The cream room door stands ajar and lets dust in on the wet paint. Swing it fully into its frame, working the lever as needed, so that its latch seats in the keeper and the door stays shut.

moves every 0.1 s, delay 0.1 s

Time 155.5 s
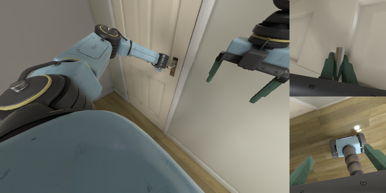C545 R564549308500600501564501423110e591506239 L531589431513551585538418543016e461530357

L497504497501503501518
hold
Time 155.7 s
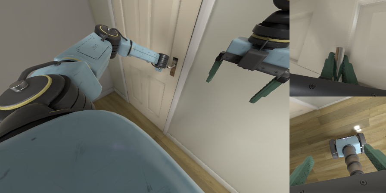C545 R564549308500600501564501423110e591506239 L531589431513551585539419543023e461531357

L498501498502503500500
hold
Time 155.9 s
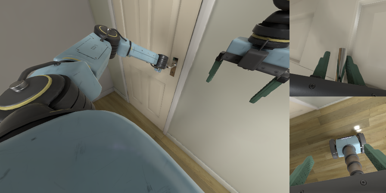C545 R564549308500600501564501423110e591506239 L531589431514551585539418542034e461531358

L500499499501501500516
L500498497
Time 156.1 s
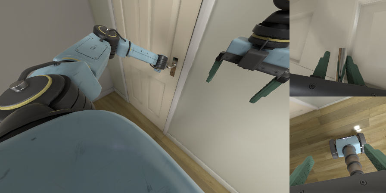C545 R564549308500600501564501423110e591506239 L531589430515550585540418541041e460531358

L499495491500500500534
L497491484
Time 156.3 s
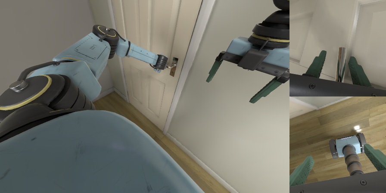C545 R564549308500600501564501423110e591506239 L531589429515550585540418541057e460531358

L496485477500500500540
L494481469500500500532e483489498
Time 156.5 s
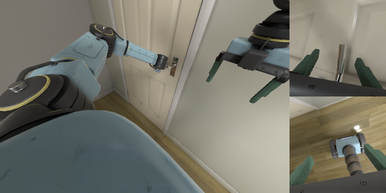C545 R564549308500600501564501423110e591506239 L530586425515550585540418541085e457530357

L494479465e482487497
L494479464
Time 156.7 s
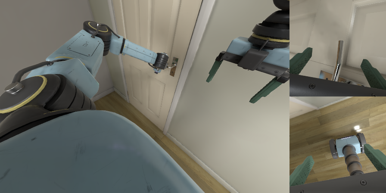C545 R564548308500600501564501423110e591506239 L528581416516550585540418541110e452526357

L495482470
L496487478
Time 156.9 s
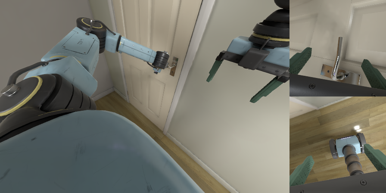C545 R564548308500600501564501423110e591506239 L527577410516550585540418541110e450525356

L497493488
L499497495
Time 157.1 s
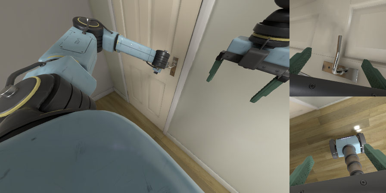C545 R564548308500600501564501423110e591506239 L526575406516550585540418541110e448524356

hold
hold
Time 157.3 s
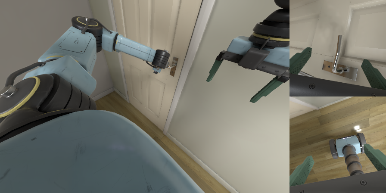C545 R564548308500600501564501423110e591506239 L526574406515550585540418541110e447524356

hold
hold
